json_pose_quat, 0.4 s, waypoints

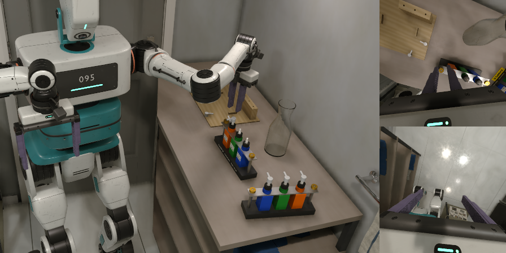R 333 -168 257, 0 0 -100, 0 -100 0, 128. L 194 553 165, 1 1 -100, 96 29 1, 27. Base. Camera 1310 -382 1088, -67 45 -58, 49 87 10
{"right": {"position": [0.333, -0.168, 0.257], "rotation": [0.001, -1.000, 0.000, 0.000], "gripper": 0.128}, "left": {"position": [0.194, 0.553, 0.165], "rotation": [0.001, -0.595, -0.804, -0.006], "gripper": 0.027}, "base": [0.000, 0.000, 0.000]}

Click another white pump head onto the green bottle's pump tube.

{"right": {"rotation": [0.000, -1.000, 0.000, 0.000]}, "left": {"position": [0.129, 0.601, 0.114], "rotation": [0.001, -0.313, -0.950, -0.003]}}
